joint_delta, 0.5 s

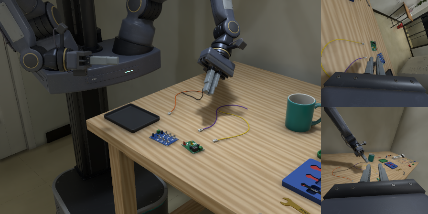R joints 32 32 12 128 92 62 -6, 447 -113 233, 53 85 -5, 82 -50 29, 22. L joints 19 41 7 103 67 29 96, 557 142 117, 46 -66 -59, -27 -74 61, 7. Torso joints 531. Camera 1406 -527 602, -77 45 -45, 52 86 -3

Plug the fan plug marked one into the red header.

R443591508374429479492500 L483481520531623426607493
